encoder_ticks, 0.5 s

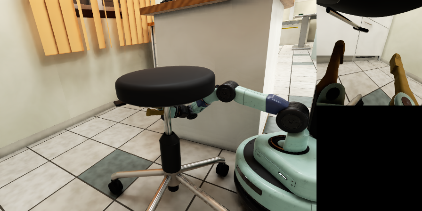R joints 49 65 69 -56 -82 39, 516 -247 400, 94 17 31, 18 -98 0, 100. Torso joints 24. Camera 565 465 667, -14 -93 -35, -98 18 -9
2608,2790,2830,1414,1110,2491,100,24

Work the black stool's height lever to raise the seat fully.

2586,2806,2797,1434,1108,2501,100,24
